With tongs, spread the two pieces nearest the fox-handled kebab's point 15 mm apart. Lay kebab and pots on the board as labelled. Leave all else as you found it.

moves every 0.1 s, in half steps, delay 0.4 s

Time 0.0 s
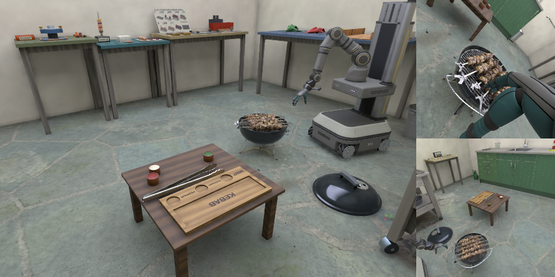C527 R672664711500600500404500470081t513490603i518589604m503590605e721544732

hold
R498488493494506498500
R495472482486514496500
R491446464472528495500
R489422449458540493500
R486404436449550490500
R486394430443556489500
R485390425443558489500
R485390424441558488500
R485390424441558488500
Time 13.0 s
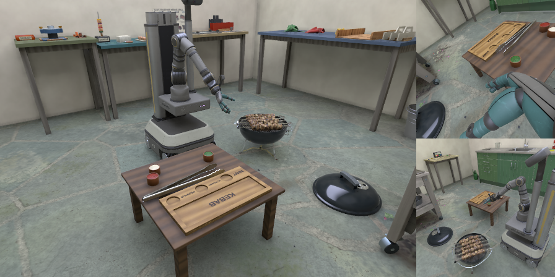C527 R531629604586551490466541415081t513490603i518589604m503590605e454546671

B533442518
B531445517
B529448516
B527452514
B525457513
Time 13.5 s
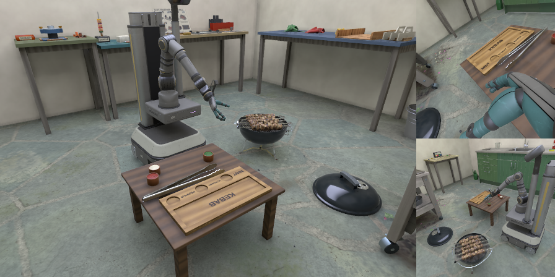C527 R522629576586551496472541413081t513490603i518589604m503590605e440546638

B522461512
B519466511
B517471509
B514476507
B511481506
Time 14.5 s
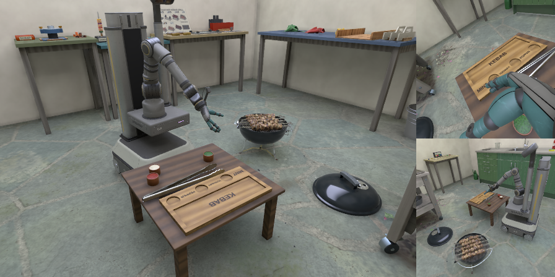C527 R513629542586551504480541411081t513490603i518589604m503590605e426546597

hold
R485512479495492503500t500501501i500499501m500498500
R466524458490482508500t500507501i500493501m500493500
R441544426482468514500t500511501i500488501m500488500
R423554403476456518500t500513501i500490500m500488500
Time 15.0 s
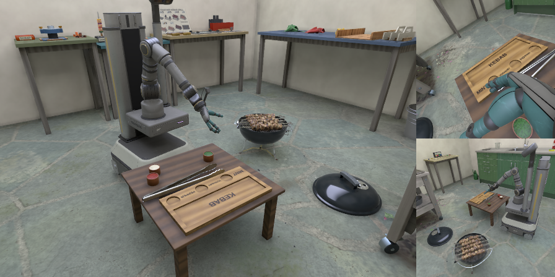C527 R513629541586551504480541411081t513490603i518589604m503590605e426546595

R409564384472448519500t500506500i500494499m500495500
R401566376468444520500t500505500i500500499m500495500
R398570371468444520500t500501500m500499500
R396572370465444522500t500509500i500496500m500496500
R396574370467444522500t500501500i500498500m500498500
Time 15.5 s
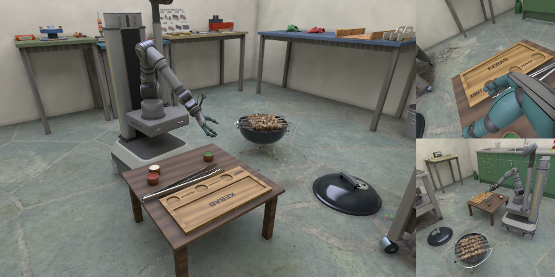C527 R506635533582556511490533406065t513500605i518577606m503579605e420550585

R396576372467442524500t500505500i500497500m500498500
R397576375467444524500t500497500i500500499
R401574382469448523500t500498500i500500499
R416562403474456518500i500501500
R435548427480466513500
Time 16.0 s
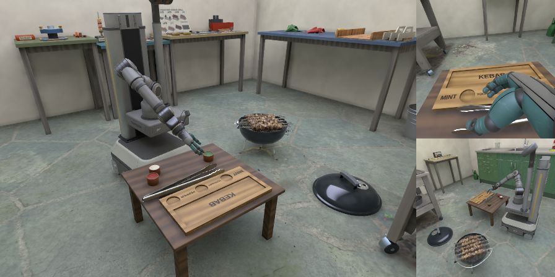C527 R487649509566571526523514404054t513508605i518574606m504574605e397571564

R460530456
R481516478493490504500
hold
hold
hold
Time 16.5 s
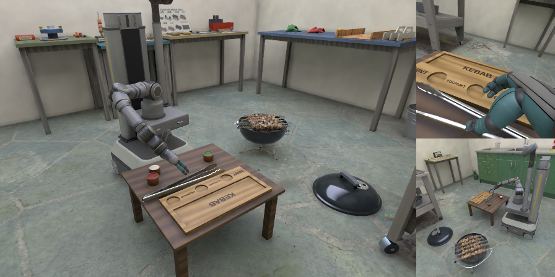C527 R469662488546584530552502415056t513506605i518574605m504573605e390597556

hold
R500520500
R501540498500502500500
R502556499
R502558499
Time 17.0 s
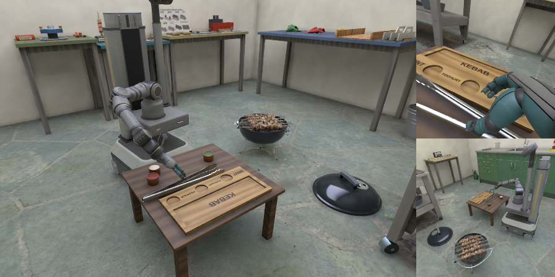C527 R466664485543586529556500417056t513506605i518574605m504573605e390600555

R502552501
R500546500
R500540500
R500534500
R500524500
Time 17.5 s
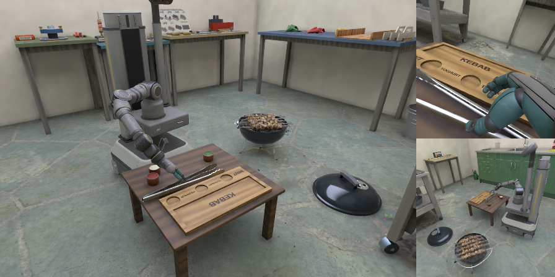C527 R467671485543585529556500417056t513505605i518574605m504573605e391604554

Rm500501500
hold
hold
Rm498504501
hold
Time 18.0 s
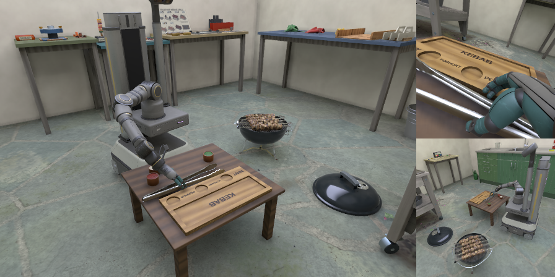C527 R467678485543586528556500417055t513505605i518574605m504571605e392609554

Rm498505501
Rm497504501
Rt500501500i500497500m498500500
Rt500504500i500495500m499496500
Ri500495500m500495500
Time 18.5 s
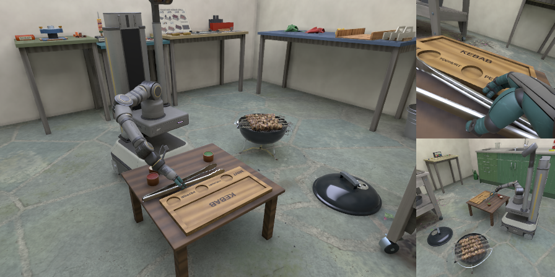C527 R466678485544586528555499417055t513505605i518574605m505572605e392609554

Rt500504500i500495500m500495500
Rt500504500i500495500m500495500
Rt500504500i500495500m499495500
Rt500504500i500495500m500495500
Rt500499500i501500500m500495500
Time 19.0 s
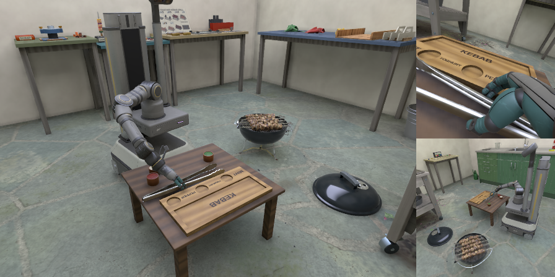C527 R466679485543586528555499417050t513508605i518570605m504571605e392609554

Rt500502500i500499500m500499500
Rt500509499i500496499m500499499
Rt501515498i499492499m500498499
Rt501515498i500492499m500496499
Rt501515498i500490499m500494499
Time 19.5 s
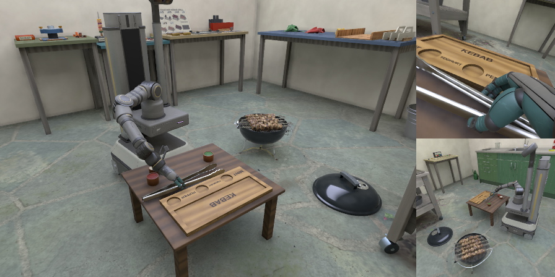C527 R467679485543586529556500417042t513510605i518565605m504564606e392610554

hold
hold
hold
hold
hold
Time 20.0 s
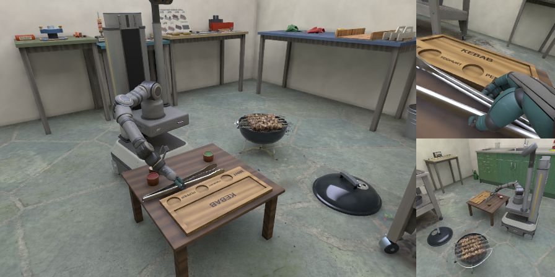C527 R467679485543586529555500417038t513513605i518564605m504564605e392610554

hold
R500498500
hold
hold
R500476500t501515497i499491498m500495499
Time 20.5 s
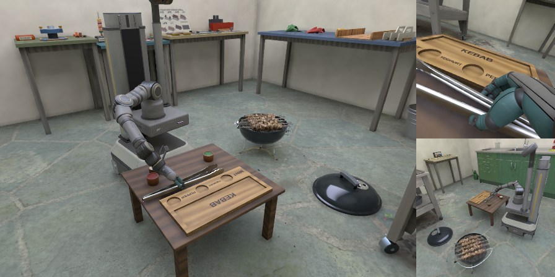C527 R467679485543586529555500417036t513514605i518562605m504562605e392610554

R500454500t502518496i499488497m500494498
R502432501499500502500t502519496
R507420504t502520495i500486497m500491498
R522414512498498508500i500486497
R539406525498494514500
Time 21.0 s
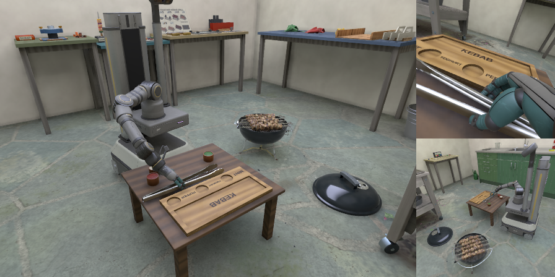C527 R467679485543586529555500417035t513515604i518562605m503562605e392609554

R567396543496488524500t502516496i500487497m500493499
R588386559494482531500
R606382574492478539500t502516496m500493499
R615384587488476544500t501516495i499488496m501493498e602380536
R618392600483476547500
